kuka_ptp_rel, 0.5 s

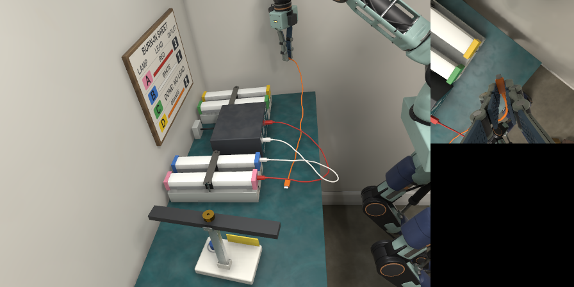R joints 15 45 -51 71 34 78 -24, 460 -397 1003, 0 0 -100, -63 -78 0, 12. Torso joints 309. Base. Camera 391 916 1566, 27 -77 -58, -96 -18 -21

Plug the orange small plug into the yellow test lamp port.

PTP_REL {A1 1.95, A2 5.83, A3 8.36, A4 2.57, A5 0.27, A6 -10.68, A7 -25.48}
GRIP(0.0)
